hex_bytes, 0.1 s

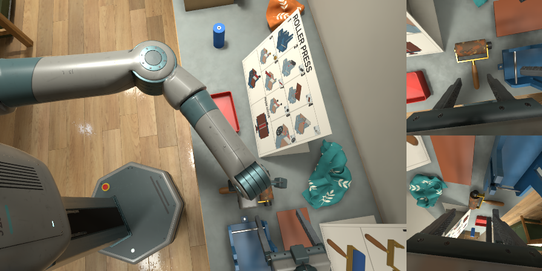R 184 740 -46, -10 71 69, -99 1 -15, 111. L 80 800 46, 0 100 0, 12 0 -99, 77. Base. Camera 890, -5 96 27, 100 5 0

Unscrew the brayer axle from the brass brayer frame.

8008008008008008002208048028067F97F180D6C1800800800
